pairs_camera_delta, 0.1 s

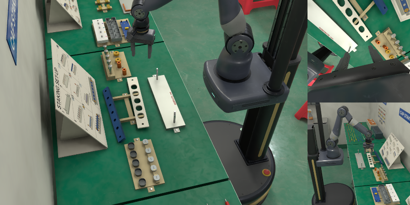R -53 -211 1544, -1 70 71, -98 -15 14, 60. Base. Camera 1925, 0 -71 -71

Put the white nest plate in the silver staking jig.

position x=-13 y=+52 z=-3 rotation rx=+0.0 ry=-8.8 rz=-8.9 | base forward=+0 left=+0 turn_left=+0.0
